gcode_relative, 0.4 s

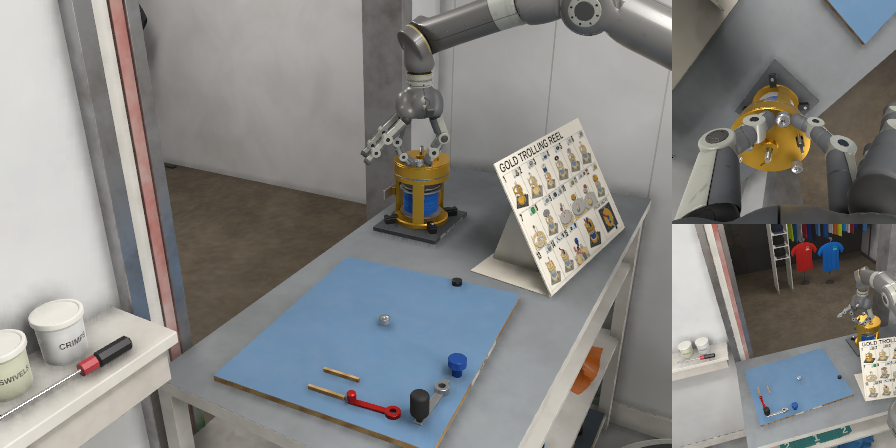R 787 -31 1006, 0 0 -100, 78 63 0, 20, tips 0 -24 176, 30 125 157, 0 19 178, -30 125 157. Base. Camera 98 1320 1522, 52 -75 -41, -83 -56 -4

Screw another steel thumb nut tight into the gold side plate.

G91 G1 X0.0 Y0.0 Z0.0 A0.0 B0.0 C0.0 S0.0
M100 (thumb) 0.0 31.9 -15.0
M100 (index) 0.0 -6.6 5.6
M100 (middle) 0.0 -40.0 -25.2
M100 (ring) 0.0 -8.5 6.3
